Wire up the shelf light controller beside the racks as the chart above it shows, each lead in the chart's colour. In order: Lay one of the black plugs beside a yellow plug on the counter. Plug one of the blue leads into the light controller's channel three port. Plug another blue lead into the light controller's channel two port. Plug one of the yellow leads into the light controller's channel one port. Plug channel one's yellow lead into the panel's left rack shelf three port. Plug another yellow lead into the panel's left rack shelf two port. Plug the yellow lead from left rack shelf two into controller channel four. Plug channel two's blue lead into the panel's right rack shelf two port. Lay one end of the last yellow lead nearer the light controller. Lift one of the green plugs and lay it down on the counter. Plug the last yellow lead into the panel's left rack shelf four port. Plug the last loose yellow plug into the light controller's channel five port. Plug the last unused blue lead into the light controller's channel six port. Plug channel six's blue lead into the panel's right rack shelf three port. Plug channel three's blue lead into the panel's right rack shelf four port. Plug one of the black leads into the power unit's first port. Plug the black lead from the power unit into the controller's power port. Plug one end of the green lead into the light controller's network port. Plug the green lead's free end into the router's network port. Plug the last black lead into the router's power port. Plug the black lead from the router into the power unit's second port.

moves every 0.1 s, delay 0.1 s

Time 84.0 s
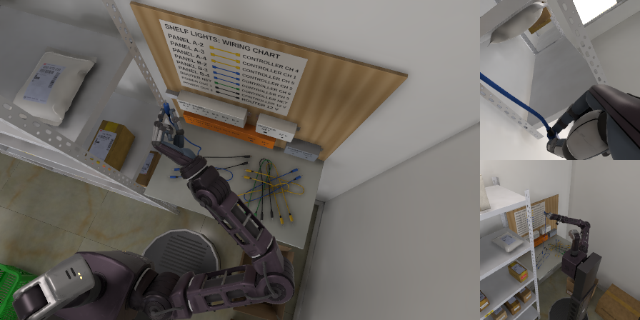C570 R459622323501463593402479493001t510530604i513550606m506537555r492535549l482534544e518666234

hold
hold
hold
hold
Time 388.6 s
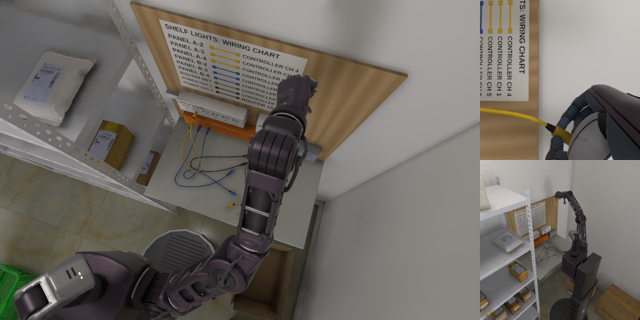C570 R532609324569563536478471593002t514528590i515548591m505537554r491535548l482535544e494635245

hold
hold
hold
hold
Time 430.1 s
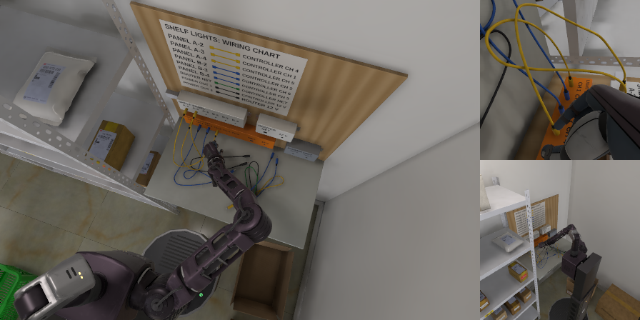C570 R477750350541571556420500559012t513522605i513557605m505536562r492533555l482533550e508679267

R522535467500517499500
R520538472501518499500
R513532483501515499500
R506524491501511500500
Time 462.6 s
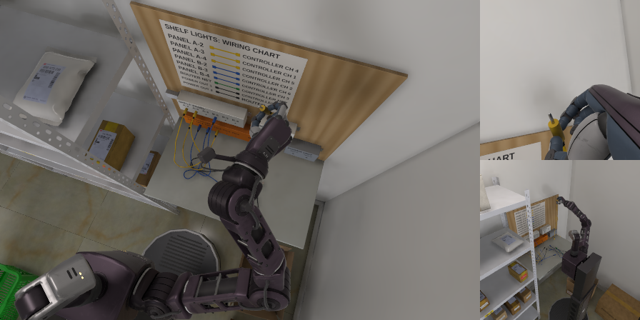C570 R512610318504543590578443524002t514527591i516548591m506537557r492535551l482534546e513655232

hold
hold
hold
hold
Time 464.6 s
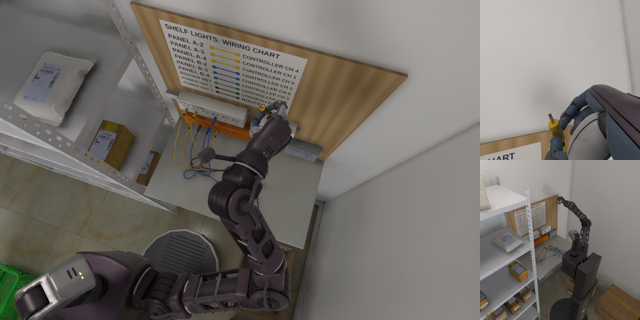C570 R512610318504543590578443524002t514527591i516548591m506537557r492535551l482534546e513655232

hold
hold
Rt501503499
hold
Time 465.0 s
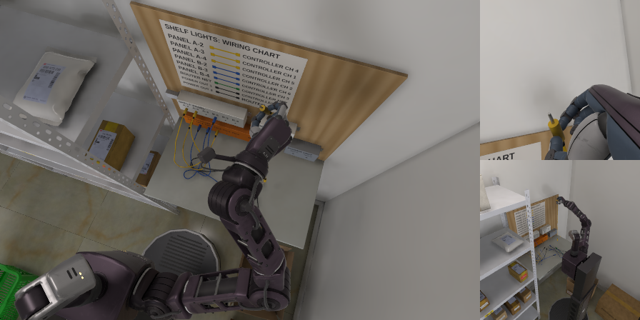C570 R512610318504543590578443524002t514527591i516548591m506537557r492535551l482534546e513655232

hold
hold
hold
hold
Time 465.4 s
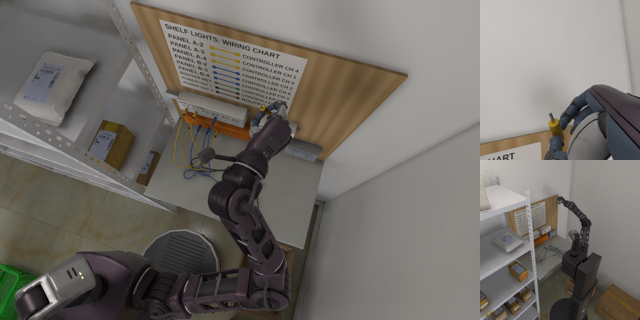C570 R512610318504543590578443524003t515527591i516548591m506537557r492535551l482534546e513655232

hold
hold
hold
hold
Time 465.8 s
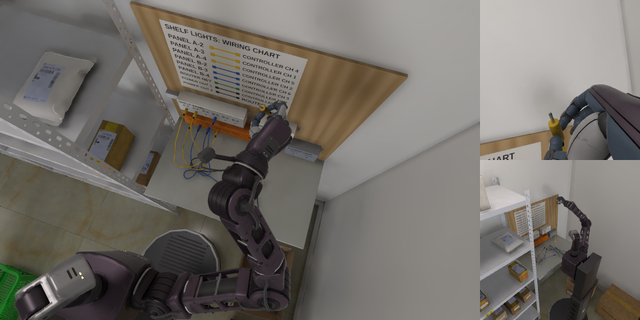C570 R512610318504543590578443524003t515527591i516548591m506537557r492535551l482534546e513655232

hold
hold
hold
hold
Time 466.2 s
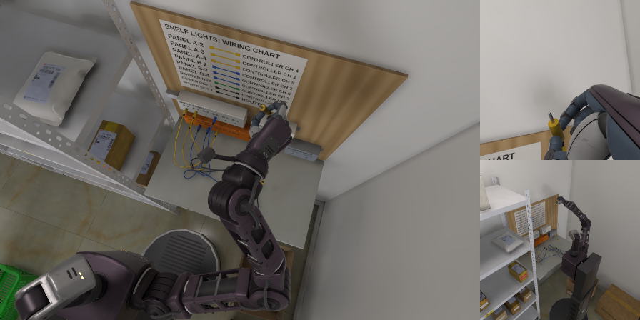C570 R512610318504543590578443524003t515527591i516548591m506537557r492535551l482534546e513655232

hold
hold
hold
hold
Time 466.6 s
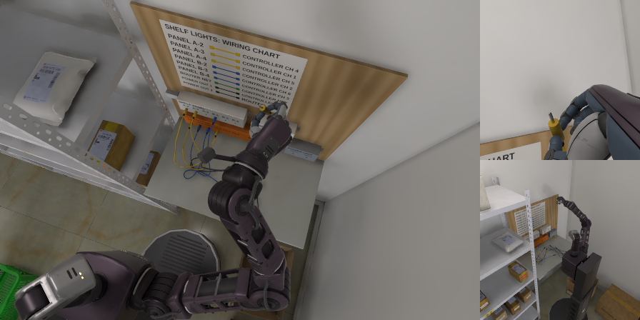C570 R512610318504543590578443524003t515527591i516548591m506537557r492535551l482534546e513655232

hold
hold
hold
hold
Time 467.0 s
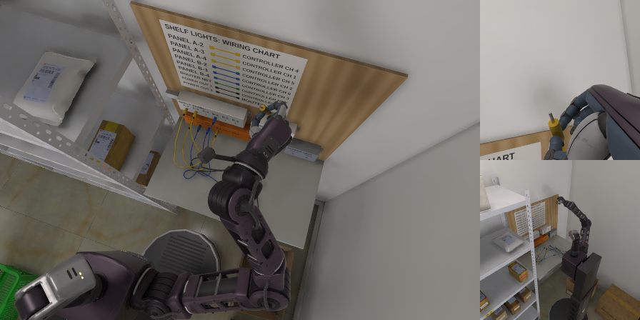C570 R512610318504543590578443524003t515527591i516548591m506537557r492535551l482534546e513655232

hold
hold
hold
hold
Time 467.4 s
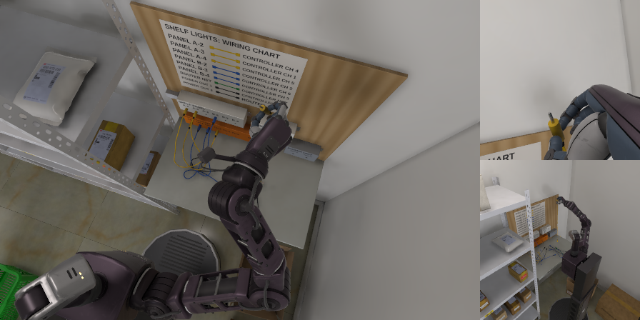C570 R512610318504543590578443524003t515527591i516548591m506537557r492535551l482534546e513655232

hold
hold
hold
hold
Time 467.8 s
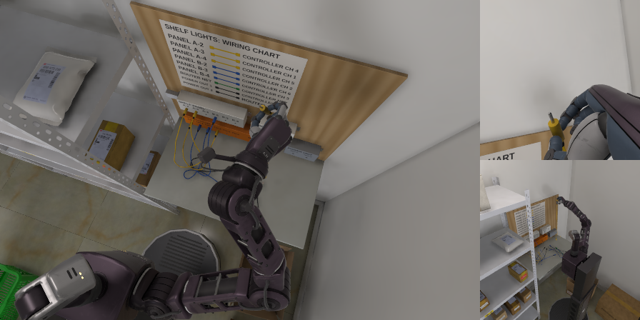C570 R512610318504543590578443524003t515527591i516548591m506537557r492535551l482534546e513655232

hold
hold
hold
hold
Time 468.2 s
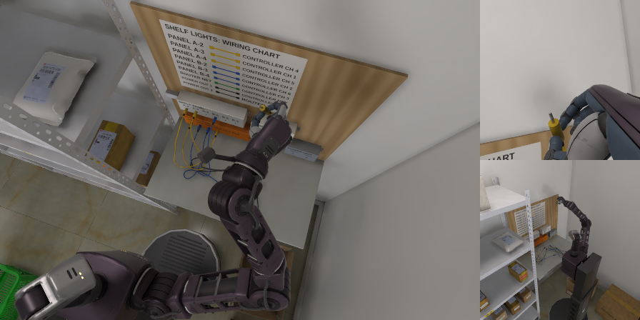C570 R512610318504543590578443524003t515527591i516548591m506537557r492535551l482534546e513655232

hold
hold
hold
hold
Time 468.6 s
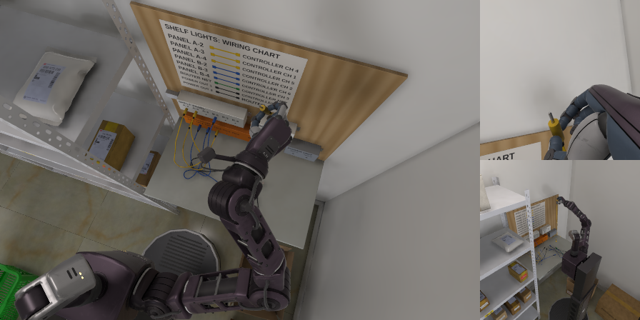C570 R512610318504543590578443524003t515527591i516548591m506537557r492535551l482534546e513655232

hold
hold
hold
hold
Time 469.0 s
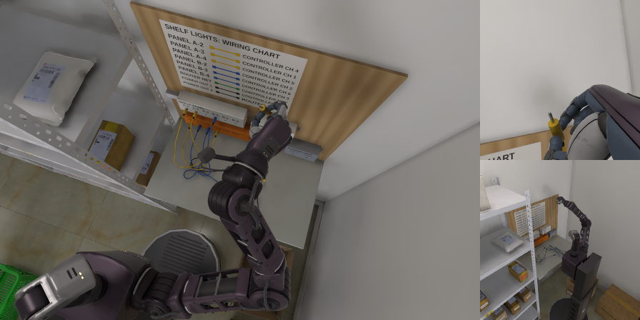C570 R512610318504543590578443524003t515527591i516548591m506537557r492535551l482534546e513655232

hold
hold
hold
hold
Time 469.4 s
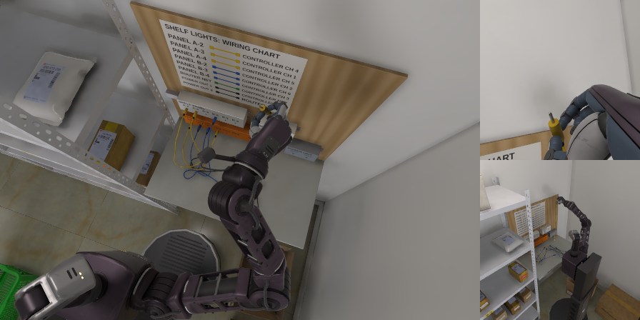C570 R512610318504543590578443524003t515527591i516548591m506537557r492535551l482534546e513655232

hold
hold
hold
hold
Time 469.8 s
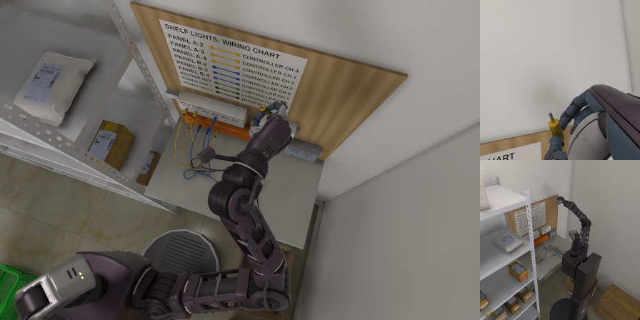C570 R512610318504543590578443524003t515527591i516548591m506537557r492535551l482534546e513655232

hold
hold
hold
hold
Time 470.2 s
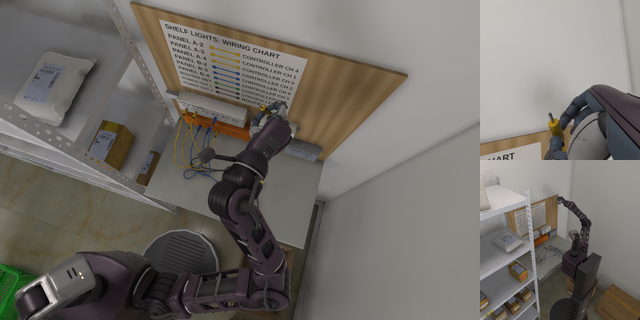C570 R512610318504543590578443524003t515527591i516548591m506537557r492535551l482534546e513655232

hold
hold
hold
hold
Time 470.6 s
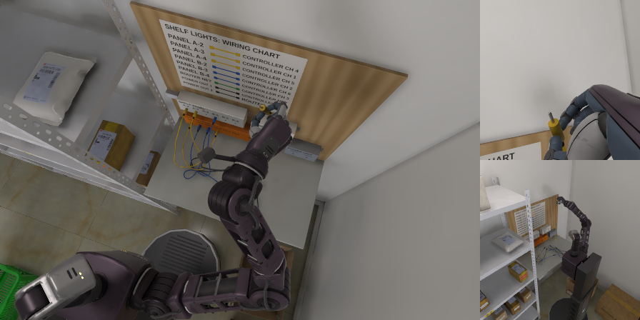C570 R512610318504543590578443524003t515527591i516548591m506537557r492535551l482534546e513655232

hold
hold
R488515502501493500500
R478532503502486501500
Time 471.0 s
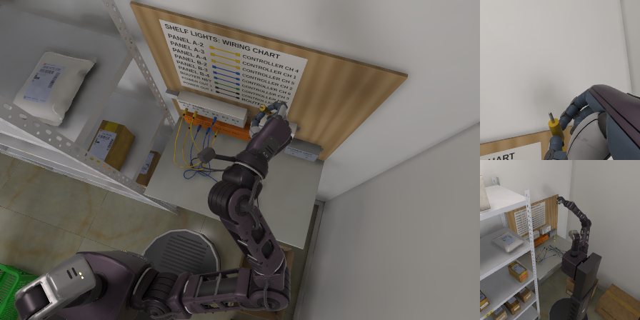C570 R512610318504543590578443524003t515527591i516548591m506537557r492535551l482534546e513655232

R471544503500483504500
R468549503497483508500
R466551505494484513500e508519489
R465550504492485516500t500504499m500500499
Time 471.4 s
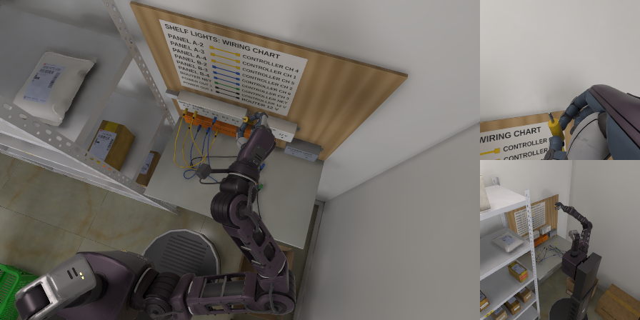C570 R502625319484543589575446539003t515527591i516548591m506537557r492535551l482534546e518665228

R463547496490486516500i500496498r500501499
R460544487488488515500t500505499m500500498l500500499
R459541483487490515500r500501498
R458541483485491516500m500500498
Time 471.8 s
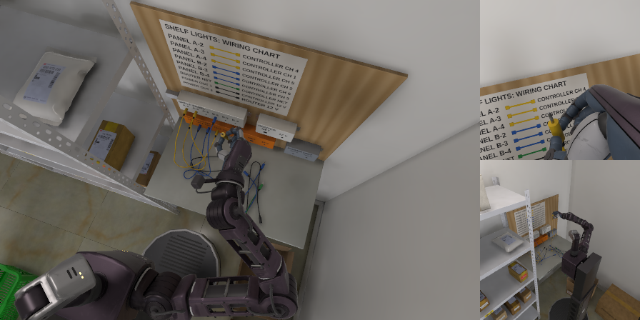C570 R487644318459546579575469558002t515527591i515548591m506537556r492535550l482534545e520670225

R459543486482493516500l500501499
R460545487480495515500e499498503
R462546490478497514500
R465546491477499513500
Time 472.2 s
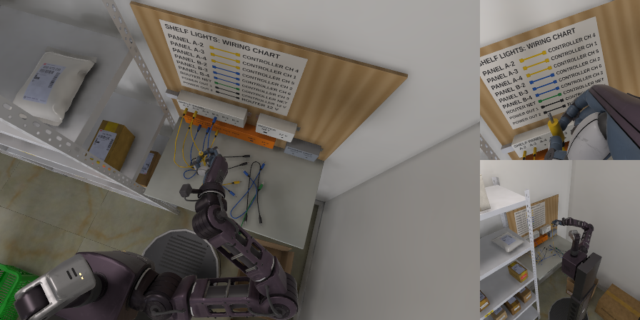C570 R471661312441551563573499568002t515528591i515548592m506537554r492536549l482535544e520672225

R467546493476500511500
R468546494475501509500
R468546495474502507500e492488527
R468545494474502505500e488480525
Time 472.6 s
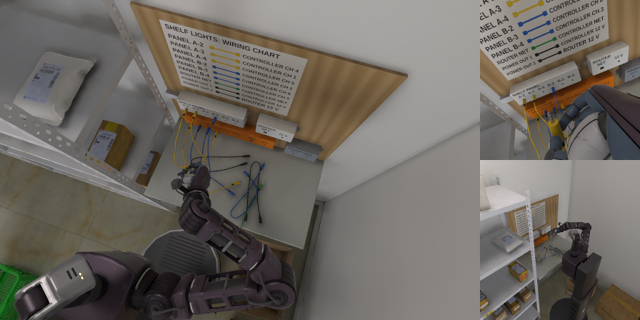C570 R457680308432557546570533563002t515528591i515548592m506537554r492536549l482535544e519670232

R469543493474502502500e484472525
R470542493474503499500e479470530
R470539498475503497500e472470537
R469537504475503495500e466475546
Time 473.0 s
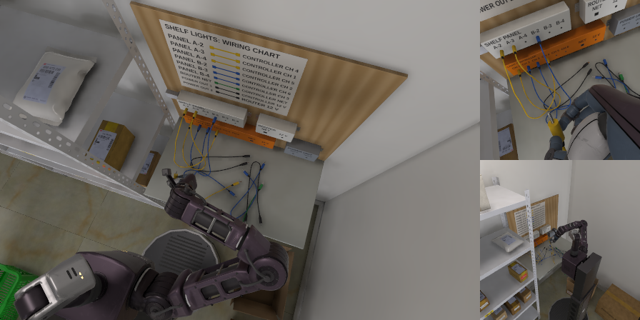C570 R445698305430567526570556544002t515528591i515548592m506537554r492536549l482535544e513660244

R471533512476505494500e458477550
R474530520477508492500e450478549
R483525526480512490500e446479542
R492521530483515489500e447484536
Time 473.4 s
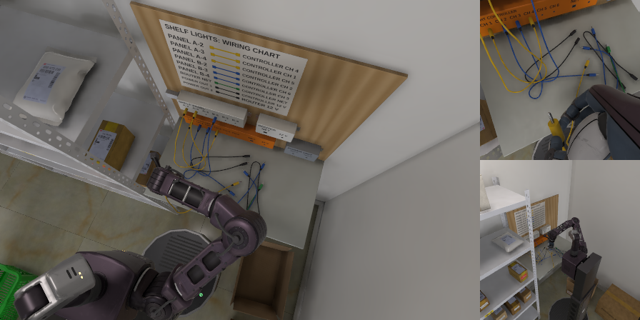C570 R434713309437577507577562519002t515528591i515548592m506537554r492536549l482535544e497650263

R505520534486518490500e456493530
R517523537489519492500e467505527
R531526534492520495500e488515520
R542527526494519498500e507522512
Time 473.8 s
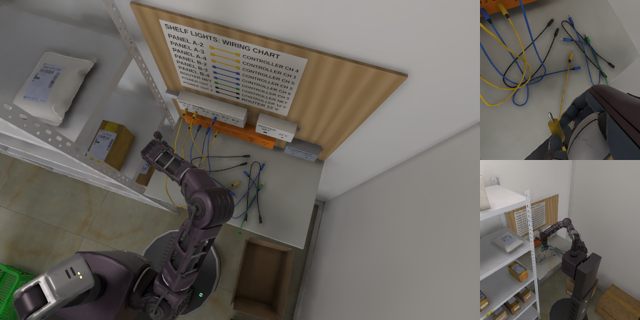C570 R436722322448585502584552487002t515528591i515548592m506537554r492536549l482535544e479647277

R550528513494518500500e520523504
R552531502494517500500e524523499
R549535497493516500500e523525499
R544540498492516500500t500504498e518530503
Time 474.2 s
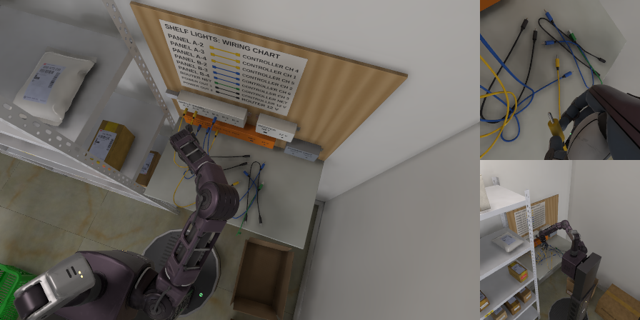C570 R455733329450586506578549461002t515528591i515548592m506537554r492536549l482535544e485656279

R540544502493517501500m500500501l501499500e516537506
R537548505494519501500
R533550504495522500500t500505498
R530552502496523499500m500501500
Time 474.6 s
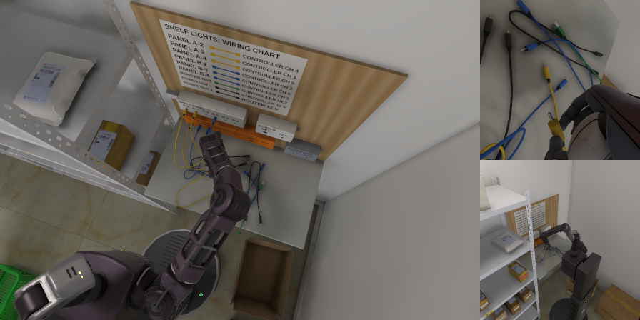C570 R472751329450586510566545439002t515528591i515548592m506537555r492536549l482534544e491670281

R526554503498524498500
R523552505499522497500m500500499
R517539506500516497500
R511525506501510497500
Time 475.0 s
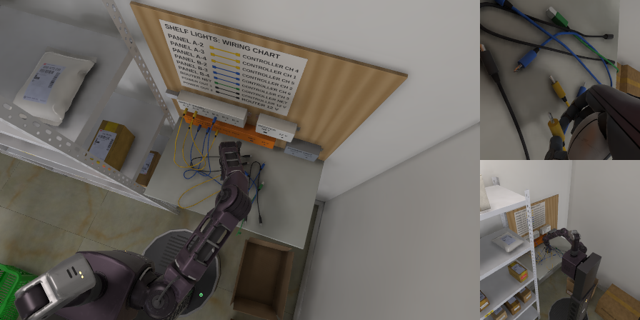C570 R484772331456587520544541420002t514528591i515548592m506538555r492536549l482534544e492688284

R504511504
hold
Rt501504498
hold
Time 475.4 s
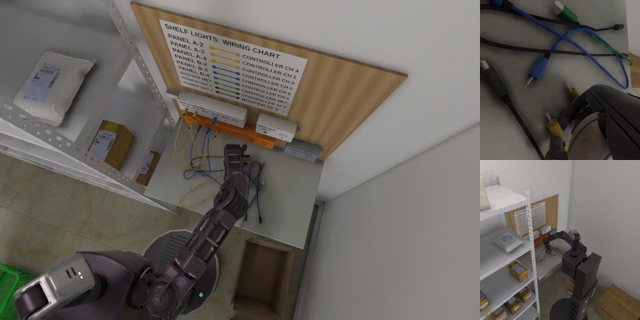C570 R487779333460588525537540416002t514528591i515548591m506537554r492536549l482534544e491694285

hold
R499500500500500500500t500505498
hold
hold
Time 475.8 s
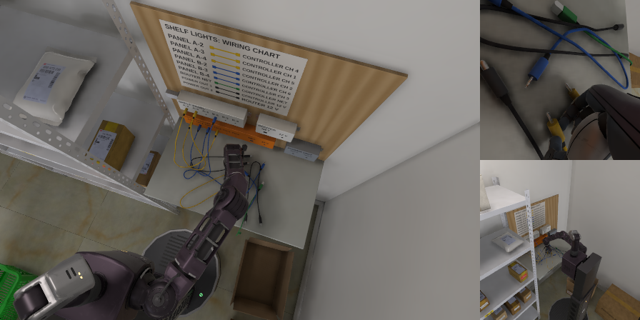C570 R487779333460588525537540416002t515527591i515547591m506537554r492536549l482534544e491694285

R499500500
R499499500500500500500
hold
hold
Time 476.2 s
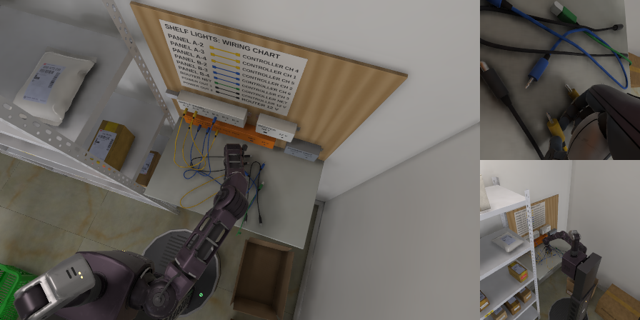C570 R487779333461589524537539416002t515527591i515548591m506537554r492536549l482534544e491694285

hold
Rt500504499i501497499
Rt500501500i500499500
R499500499t500499500i500501500
Rt500496500i499503500
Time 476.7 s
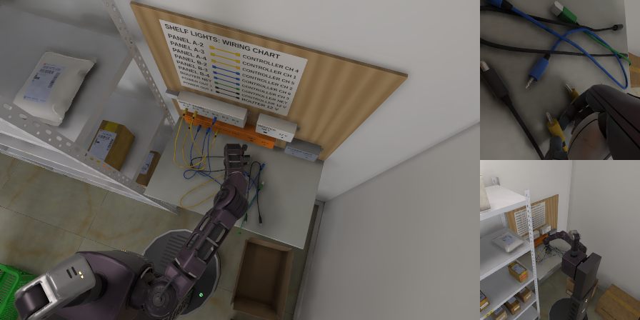C570 R487778333460589524537540416002t515527591i516548592m506537554r492536549l482534544e491694285

Rt500494500i499507499
Rt500493500i499510500m500499504r500500502l500499502
Rt500498499i499511500m500500505l500498502
Ri499509501m500500505r500498503l500499504
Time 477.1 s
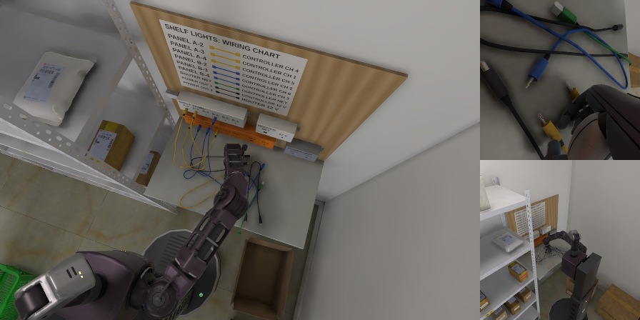C570 R487778333460589524537540416010t515521591i515552590m506537555r492536549l482534544e491694285

R499500499i499508501m500500505r500498503
R499495499501500500500i499506502r499500503
R499489499502499501500r499500503l500500502
R499484500503495502500i500500501r500500502
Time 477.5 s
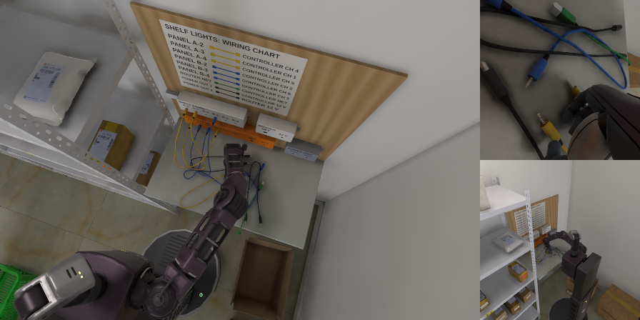C570 R487778333461589524537540416014t515522590i514560591m506536561r492534553l482533548e491694285

R499481499504489504500i501496500
R500480498506482508500i501495500r500500501
R502481498507480510500
R502488498505486507500
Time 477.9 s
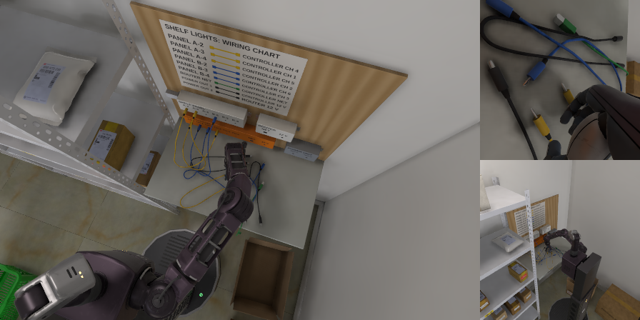C570 R487771332452585523545547424013t515522590i514558592m506536562r492534555l482533550e495689282

R500495499
R498499500501499500500
hold
hold
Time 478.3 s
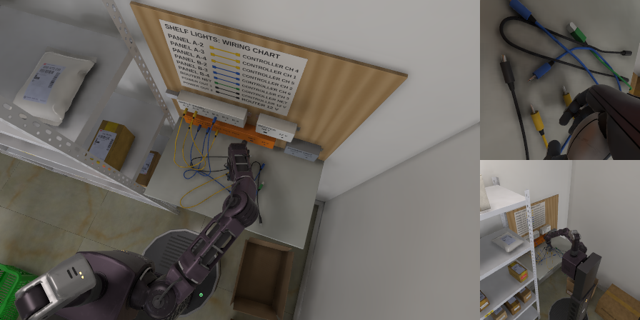C570 R487768332444581521551553433012t515522590i515557592m506536562r491534555l482533550e498687279

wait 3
R499499499
hold
hold
R499499499
Rt499500502i499501502
Rt500494508i498508509
Rt500482514i498521513
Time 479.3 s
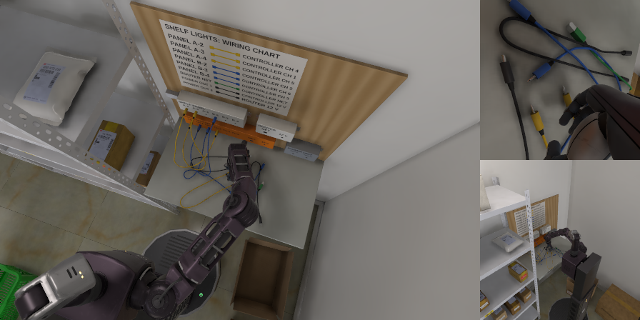C570 R487768332445581521551553433013t514522591i514558593m506536562r491534555l482533550e498687279

Rt500474511i499527509
Rt499475505i501523502
Rt498485500i501512499
Rt498492499
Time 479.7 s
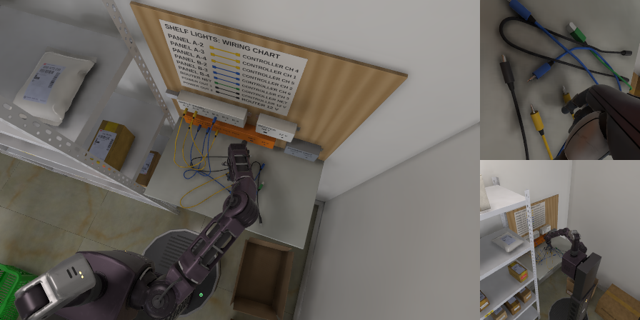C570 R487768332445581521551553433054t514495604i513587604m506536562r491534555l482533550e498687279

hold
Rt500501500i500498500
R501498499503493503500t500516501i499488502
R503496498507484507500i499488501
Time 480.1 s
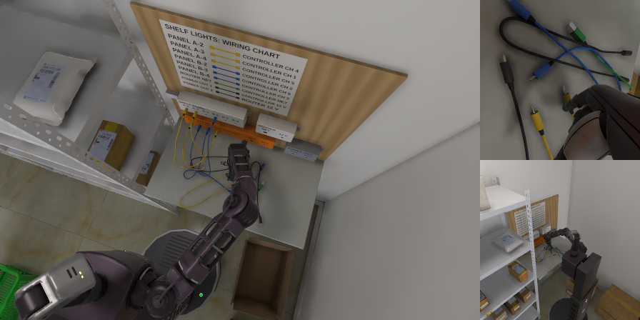C570 R487768332444580521552553433058t512491604i513587604m506536562r491534555l482533550e498687279

R505495496510477509500t500513500i500485501e513500487
R505495496512474509500t500511500i500488500
R506494497513474508500t500514500i500488500
R507495496514475507500t500515500i500488500
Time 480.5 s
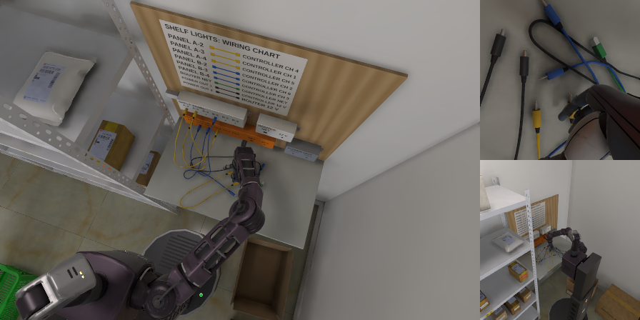C570 R489766330430571512562568460031t512509605i512570605m506536562r491534555l482533550e503687274

R508494496515475506500t500507500i500491500
R509494496515474505500t501509498i502489498m500500499r500500499
R509494496515474504500t500502500i500495500m499500500r500500501
R509495495515475503500t501511497i501487497m500500499r500500499e510501485
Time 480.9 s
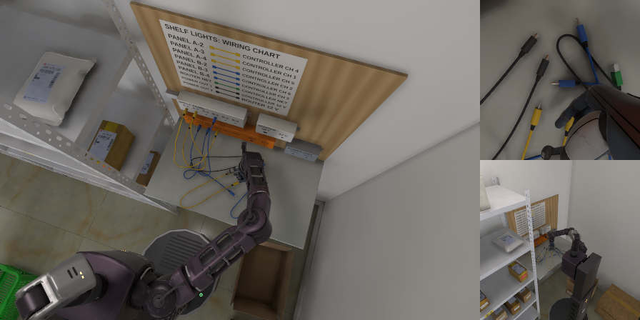C570 R493764329423564499564577497011t513522604i513557604m506536562r491534555l482533550e508689267

R510495495516475501500t502523491i503477491m500500498r500500498l501500498e511502484
R510494495516475500500t500505499i500495499m500500501r500499500l501500500e510503484
R510495495516475499500t499491503i498511503r500500501l500500501e510505484
R511495495517475498500i498513504e510504485
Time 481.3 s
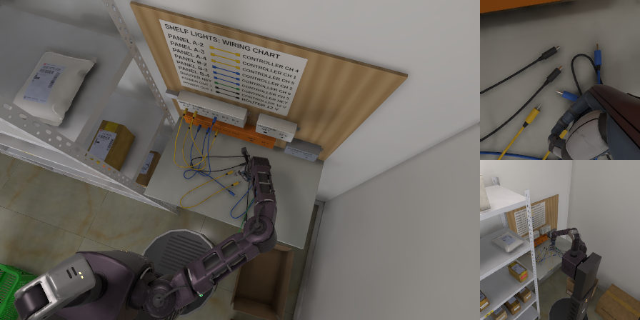C570 R497762326425565486557574535000t513533601i514545602m505536561r492533554l482533549e512690261

R511496495517475497500
R511497494517475496500
R511498494517475495500
R511498494516476494500t500499500
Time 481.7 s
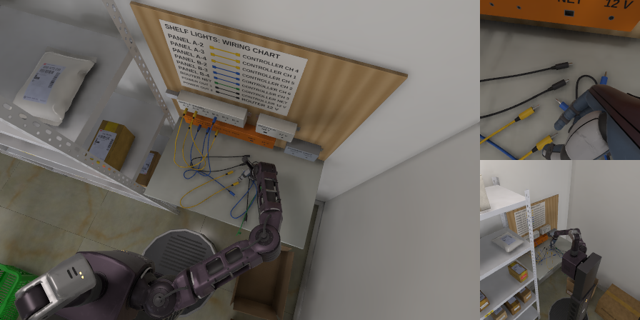C570 R502761324435572477542559569011t512523604i513556605m505536562r491534555l482533550e515692255

R510498494516476493500
R510498494516476492500
R510499494516476491500
R510499494517477490500
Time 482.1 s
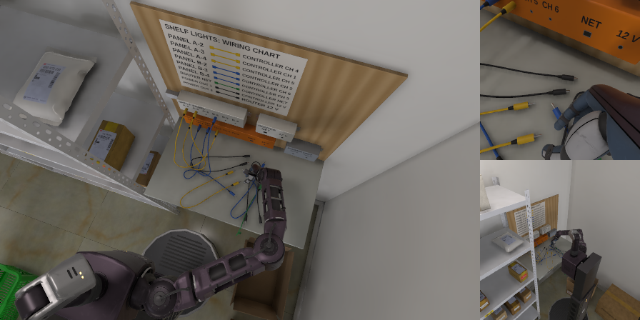C570 R507761322451584475520538590011t512522604i513556605m505536562r491534555l482533550e518694249

R509500493516477489500
R509500493516477489500e505503486
R509501494516477488500e504503486
R509501494516478488500e504504484
